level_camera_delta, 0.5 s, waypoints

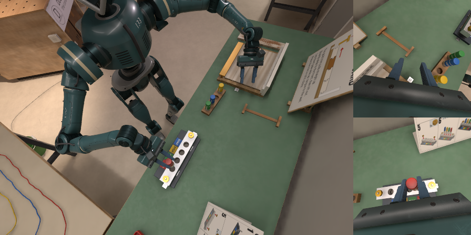R -117 659 109, 58 75 -32, -48 0 -88, 25. L 272 700 511, -3 77 -64, -100 1 6, 44. Base. Camera 1663, -12 90 42, 99 13 0

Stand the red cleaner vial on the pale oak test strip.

R493537489500504500491 L500500500 B500500500
